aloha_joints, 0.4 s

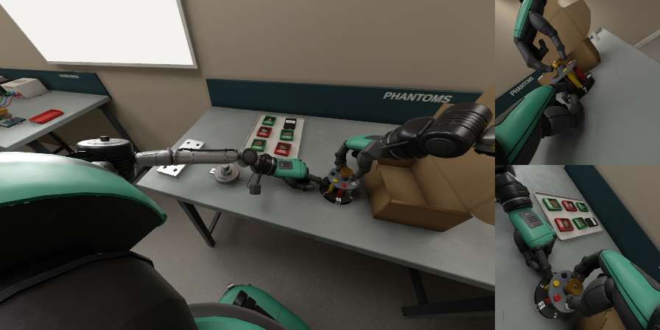R joints 113 35 -111 105 -99 41 -150, 508 0 943, 0 0 -100, 69 72 0, 27, tips 15 26 124, 23 67 125, 6 67 125, -10 41 66, -22 39 59. L joints 54 62 -73 108 114 -18 -55, 478 91 835, 22 -40 -89, -42 78 -46, 0, tips 33 -78 94, 29 -118 117, 5 -40 64, -10 -37 59, -22 -37 54. Torso joints 241. Base. Head 33 40. Camera 122 46 1294, 56 42 -72, 54 -84 -7
[0.937, 1.086, -1.271, 1.886, 1.990, -0.317, -0.964, 0.00, 0.033, -0.078, 0.094, 0.029, -0.118, 0.117, 0.005, -0.040, 0.064, -0.010, -0.037, 0.059, -0.022, -0.037, 0.054, 1.967, 0.611, -1.941, 1.834, -1.729, 0.721, -2.612, 0.28, 0.015, 0.026, 0.124, 0.023, 0.067, 0.125, 0.006, 0.067, 0.125, -0.010, 0.041, 0.066, -0.022, 0.039, 0.059, 0.241, 0.000, 0.000, 0.000, 0.576, 0.698]

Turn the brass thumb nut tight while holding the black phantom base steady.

[1.008, 1.066, -1.364, 1.855, 1.868, -0.340, -0.843, 0.00, 0.033, -0.078, 0.095, 0.026, -0.077, 0.126, 0.005, -0.040, 0.065, -0.010, -0.037, 0.059, -0.022, -0.037, 0.055, 1.972, 0.599, -1.945, 1.830, -1.763, 0.741, -2.533, 0.08, 0.017, 0.049, 0.117, 0.022, 0.058, 0.122, 0.006, 0.057, 0.121, -0.010, 0.041, 0.063, -0.021, 0.040, 0.057, 0.240, 0.000, 0.000, 0.000, 0.575, 0.698]
